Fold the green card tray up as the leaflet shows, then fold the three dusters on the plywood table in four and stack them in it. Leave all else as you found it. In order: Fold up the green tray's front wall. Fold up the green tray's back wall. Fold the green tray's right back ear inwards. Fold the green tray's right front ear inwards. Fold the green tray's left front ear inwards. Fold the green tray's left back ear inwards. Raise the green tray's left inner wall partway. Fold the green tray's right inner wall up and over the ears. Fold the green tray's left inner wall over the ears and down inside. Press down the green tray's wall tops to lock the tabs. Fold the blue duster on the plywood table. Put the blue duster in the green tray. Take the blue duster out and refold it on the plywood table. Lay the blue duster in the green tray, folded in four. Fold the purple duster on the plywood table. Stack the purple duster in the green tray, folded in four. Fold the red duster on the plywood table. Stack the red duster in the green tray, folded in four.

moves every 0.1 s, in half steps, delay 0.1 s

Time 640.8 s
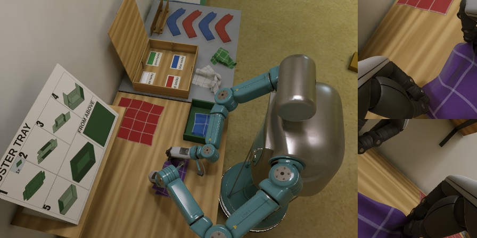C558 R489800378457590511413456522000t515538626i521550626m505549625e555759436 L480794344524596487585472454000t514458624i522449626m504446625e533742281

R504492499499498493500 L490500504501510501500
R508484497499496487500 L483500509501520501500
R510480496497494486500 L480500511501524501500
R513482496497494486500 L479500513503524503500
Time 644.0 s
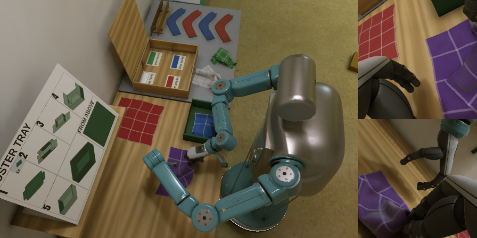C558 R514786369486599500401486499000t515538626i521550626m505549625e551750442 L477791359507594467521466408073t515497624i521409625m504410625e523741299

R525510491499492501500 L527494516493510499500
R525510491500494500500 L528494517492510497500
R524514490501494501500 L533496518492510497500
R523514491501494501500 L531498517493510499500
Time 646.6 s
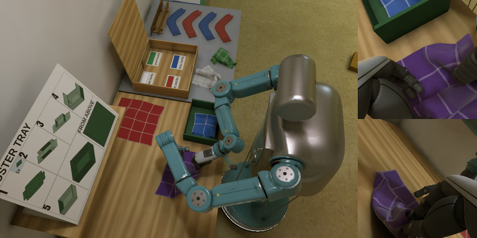C558 R522790365485599499402485491000t515538626i521550626m505549625e552753442 L501798369517580443486445418044t515483624i521424625m504423625e520744314

L520526494494502494500
L513520496497502494500
L506508497
hold
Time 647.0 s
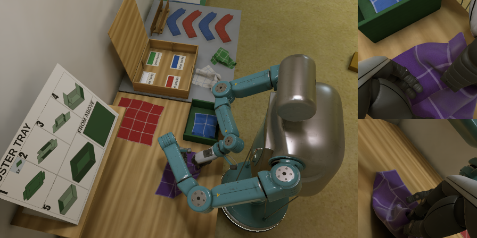C558 R522790365485599499402485491000t515538626i521550626m505549625e552753442 L504803368519578440482443420044t515483624i521424625m504423625e520747315

hold
hold
L501502493
L501502487
L501502484
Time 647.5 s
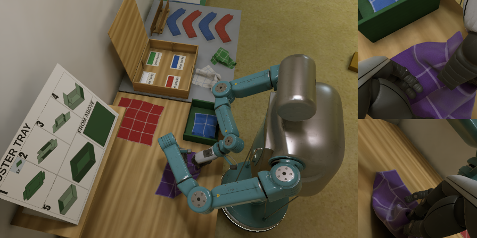C558 R522790365485599499402485491000t515538626i521550626m505549625e552753442 L505803367519578440482443420044t515483624i521424625m504423625e521747314

L499500484
L499500484
L497500483
L496500484
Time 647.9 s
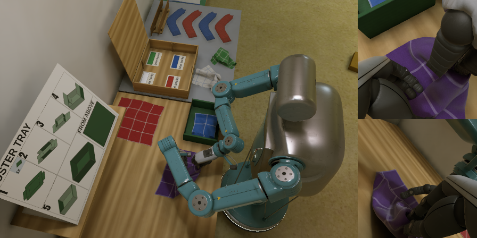C558 R522790365485599499402485491000t515538626i521550626m505549625e552753442 L504803364518578440482443420044t515483624i521424625m504423625e521747311

L496498484
hold
hold
hold
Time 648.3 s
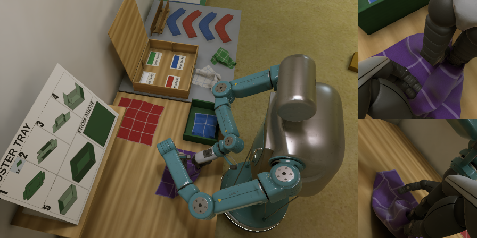C558 R522790365485599499402485491000t515538626i521550626m505549625e552753442 L504803361519578440482443420044t515483624i521424625m504423625e522747309

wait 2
Lt500494500i500504500m500504500
hold
Li500504500m500504500
Lt500495500i500504500m500504500
Lt500496500i500504500m500504500
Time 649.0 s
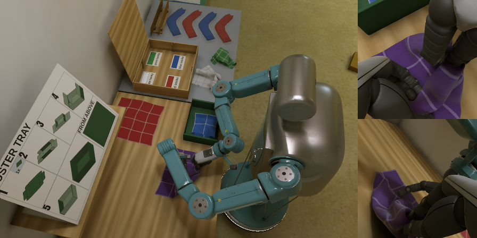C558 R522790365485599499402485491000t515538626i521550626m505549625e552753442 L504803361519578440482443420036t515478624i521427625m504427625e521747309

Lt500496500i500504500m500504500
Lt500496500i500504500m500504500
Lt500496500i500504500m500504500
Lt500496500i500504500m500504500
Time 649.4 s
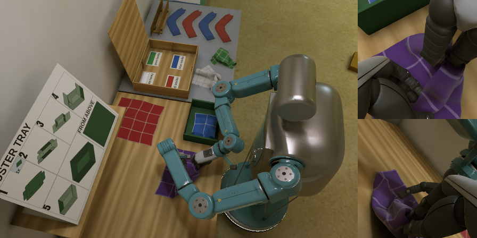C558 R522790365485599499402485491000t515538626i521550626m505549625e552753442 L504803361519578440482443420027t515474624i521432625m504431625e521747309

Lt500496500i500504500m500504500
Lt500496500i500504500m500504500
Lt500495500i500504500m500504500
Lt500495500i500504500m500504500
